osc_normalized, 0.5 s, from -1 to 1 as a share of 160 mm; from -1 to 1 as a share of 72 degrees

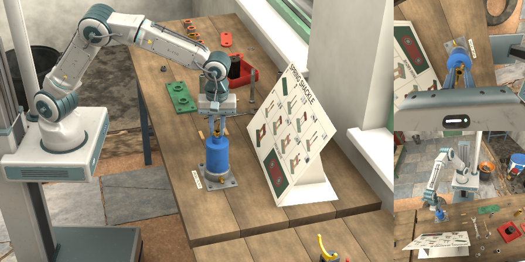R 595 -146 180, -1 1 -100, -100 -3 0, 19. Base. Camera 625 -1486 1129, -6 81 -58, 100 5 -2

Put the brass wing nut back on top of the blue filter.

[0.000, 0.000, 0.024, 0.002, 0.002, -0.646, 0.83, 0.000, 0.000, 0.000]
